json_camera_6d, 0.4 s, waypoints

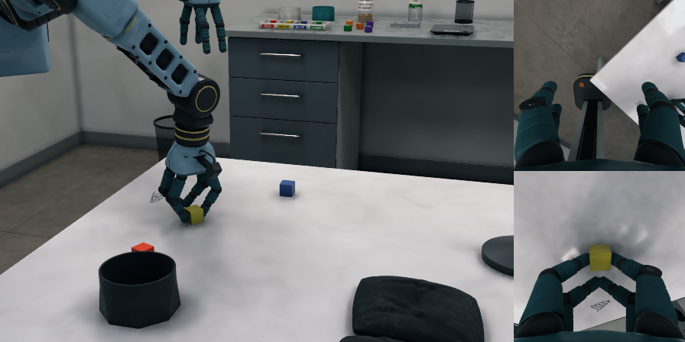R -122 67 1285, -8 89 45, -83 19 -52, 18, tips 19 -16 129, 19 18 131, -19 5 126, -19 -5 126. L -119 -282 1569, 1 94 33, 46 29 -84, 112, tips 19 66 131, 19 -66 131, -19 -66 131, -19 66 131. Camera 505, -1 -94 -33
{"right": {"position": [-0.122, 0.067, 1.285], "rotation": [0.552, 0.410, -0.726, -0.830, 0.190, -0.524], "gripper": 0.018, "thumb": [0.019, -0.016, 0.129], "index": [0.019, 0.018, 0.131], "middle": [-0.019, 0.005, 0.126], "ring": [-0.019, -0.005, 0.126]}, "left": {"position": [-0.119, -0.282, 1.569], "rotation": [0.888, -0.156, 0.432, 0.459, 0.291, -0.839], "gripper": 0.112, "thumb": [0.019, 0.066, 0.131], "index": [0.019, -0.066, 0.131], "middle": [-0.019, -0.066, 0.131], "ring": [-0.019, 0.066, 0.131]}}

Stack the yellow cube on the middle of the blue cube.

{"right": {"position": [-0.115, 0.020, 1.275], "rotation": [0.499, 0.421, -0.758, -0.864, 0.173, -0.473], "gripper": 0.004, "thumb": [0.019, 0.010, 0.116], "index": [0.019, -0.024, 0.102], "middle": [-0.019, -0.022, 0.107], "ring": [-0.019, 0.022, 0.107]}, "left": {"position": [-0.119, -0.282, 1.569], "rotation": [0.888, -0.157, 0.432, 0.459, 0.290, -0.840], "gripper": 0.112, "thumb": [0.019, 0.066, 0.131], "index": [0.019, -0.066, 0.131], "middle": [-0.019, -0.066, 0.131], "ring": [-0.019, 0.066, 0.131]}}
